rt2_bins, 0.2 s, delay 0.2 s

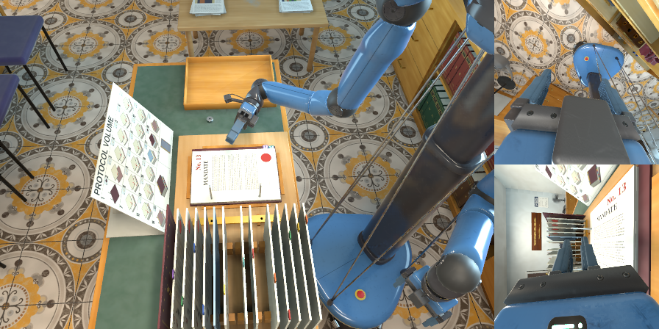R 419 -415 123, 83 53 -16, 2 -32 -95, 20. L 269 282 167, 0 0 -100, 0 -100 0, 94. Base. Camera 743 282 1105, -27 -49 -83, -88 48 1

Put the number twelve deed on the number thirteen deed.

0 129 159 144 107 119 147 219 128 128 128 128 128 128 0 128 128 128
